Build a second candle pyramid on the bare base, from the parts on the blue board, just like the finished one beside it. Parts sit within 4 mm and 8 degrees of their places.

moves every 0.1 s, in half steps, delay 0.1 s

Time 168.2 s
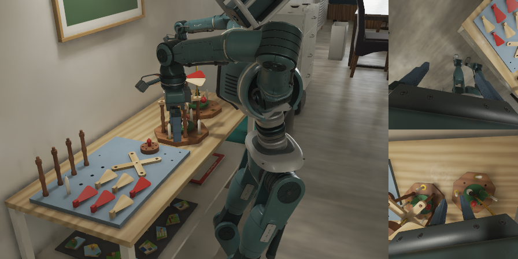C526 R476647746486599504525499597030e544583700 L486620494500600500487500599110e543551448

R450452406500508500500
R468452391500508500500
R480454388500510502500
R486458393500510502500e514492498
R491466410498506500500e506498499
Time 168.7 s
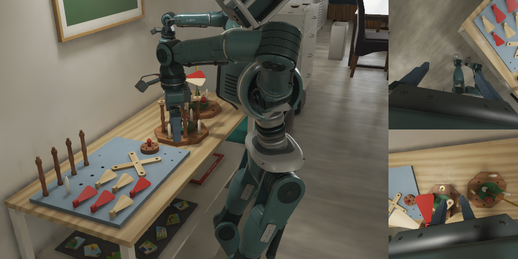C526 R464634722486599506533499594030e544580700 L486620494500600500487500599110e543551448

R492476437
R498490468
hold
R500500500
hold
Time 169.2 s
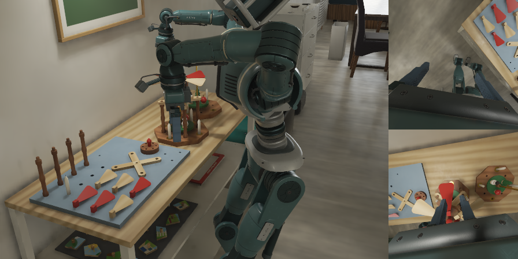C526 R463628708487599506535499594030e545580700 L486620494500600500487500599110e543551448

B501501501
B504505502
B508512505
B513519508
B517525512
